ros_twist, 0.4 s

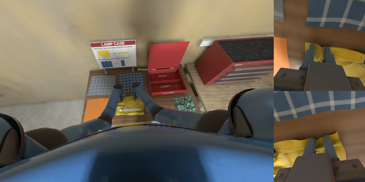R 488 -38 15, 0 1 -100, 0 -100 -1, 26. L 489 116 15, 0 0 -100, 1 -100 0, 27. Base. Head -6 63. Camera 93 -6 920, 45 -5 -89, -10 -99 0

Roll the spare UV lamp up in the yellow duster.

right_twist: {linear: {x: -0.001, y: -0.016, z: -0.004}, angular: {x: 0.00, y: 0.00, z: 0.00}}
right_gripper: {position: 0.037}
left_twist: {linear: {x: -0.001, y: 0.016, z: -0.002}, angular: {x: -0.01, y: 0.00, z: 0.00}}
left_gripper: {position: 0.037}
cmd_vel: {linear: {x: 0.000, y: 0.000}, angular: {z: 0.000}}
head: {pan: 0.00, tilt: 0.00}
